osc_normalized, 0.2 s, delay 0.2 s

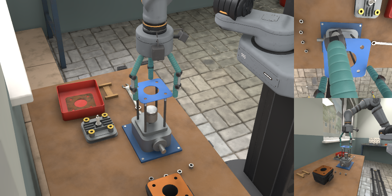R 504 25 199, 0 0 -100, 71 -71 0, 117. Base. Camera 863 844 852, -30 -74 -61, -92 38 0

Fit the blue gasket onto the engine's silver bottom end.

[0.000, 0.002, -0.029, 0.000, 0.000, 0.000, -0.59, 0.000, 0.000, 0.000]
